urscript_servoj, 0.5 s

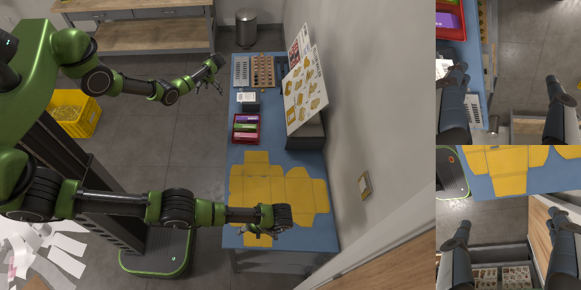R joints -6 60 15 4 -115 7, 672 -150 1027, 0 0 -100, 100 0 0, 126, tips 0 -75 146, 12 74 147, -12 74 147. L joints 50 35 53 -32 -113 -56, 387 673 975, 0 0 -100, -100 0 0, 126, tips 0 75 145, 12 -74 147, -12 -74 147. Torso joints 790. Base. Camera 640 -459 2155, -12 54 -83, 99 8 -9
servoj([-0.1085, 1.0439, 0.2669, 0.0759, -2.0048, 0.1157]) # right
rq_move(0) # right
set_thumb([0.000, -0.075, 0.146]) # right
set_index([0.012, 0.074, 0.147]) # right
set_middle([-0.012, 0.074, 0.147]) # right
servoj([0.8793, 0.6156, 0.9218, -0.5641, -1.9648, -0.9856]) # left
rq_move(0) # left
set_thumb([0.000, 0.075, 0.145]) # left
set_index([0.012, -0.074, 0.147]) # left
set_middle([-0.012, -0.074, 0.147]) # left
set_torso([0.790])
set_base([0.000, 0.000, 0.0000])

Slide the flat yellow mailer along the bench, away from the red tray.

servoj([-0.1105, 1.0448, 0.2655, 0.0762, -2.0043, 0.1182]) # right
servoj([0.8808, 0.6195, 0.9132, -0.5632, -1.9609, -0.9851]) # left
set_base([0.004, -0.058, 0.0399])
